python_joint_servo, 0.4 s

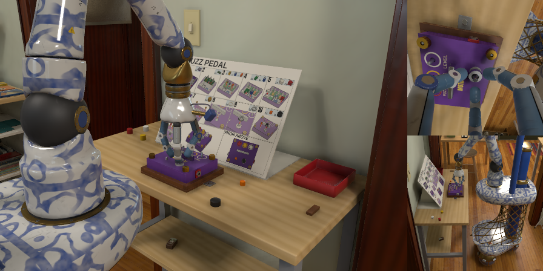R joints -25 12 -28 134 9 36 -167, 372 -5 73, 0 0 -100, -92 39 0, 28, tips 0 -22 147, 19 11 146, -19 11 147. Torso joints 532. Base. Camera -272 -591 432, 74 58 -34, 62 -78 0
arm.servo_j([-0.431, 0.201, -0.481, 2.344, 0.159, 0.628, -2.910])
arm.gripper.move(0.028)
arm.move_thumb(0.000, -0.022, 0.147)
arm.move_index(0.019, 0.011, 0.146)
arm.move_middle(-0.019, 0.011, 0.147)
torso.move(0.532)
base.move(0.000, 0.000, 0.000)

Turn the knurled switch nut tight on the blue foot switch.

arm.servo_j([-0.411, 0.238, -0.463, 2.357, 0.194, 0.584, -2.941])
